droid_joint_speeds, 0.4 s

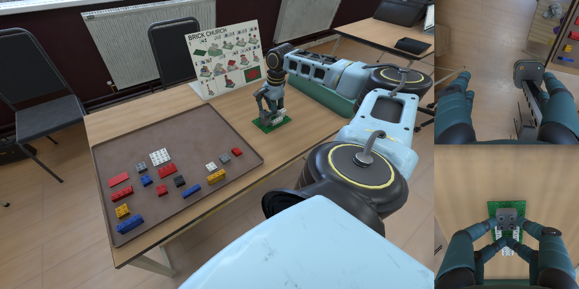R joints 84 93 -92 83 87 -82 1, 376 -609 85, -1 -7 -100, 98 -19 1, 24, tips 18 -20 130, 19 20 131, -19 4 126, -19 -5 126. L joints 142 71 -115 107 -67 108 -54, 397 338 315, 0 0 -100, 0 -100 0, 112, tips 19 66 131, 19 -66 131, -19 -66 131, -19 66 131. Torso joints 660. Head -44 50. Camera 108 -55 556, 46 -45 -77, -70 -72 0

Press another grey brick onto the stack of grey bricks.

[-0.05, -0.02, -0.02, -0.09, 0.03, 0.08, -0.07, 0.91, 0.000, 0.000, 0.000, 0.000, 0.000, 0.000, 0.000, 0.000, 0.000, 0.000, 0.000, 0.000, 0.00, 0.00, 0.00, 0.00, 0.00, 0.00, 0.00, 0.00, 0.000, 0.000, 0.000, 0.000, 0.000, 0.000, 0.000, 0.000, 0.000, 0.000, 0.000, 0.000, 0.000, 0.00, 0.00]
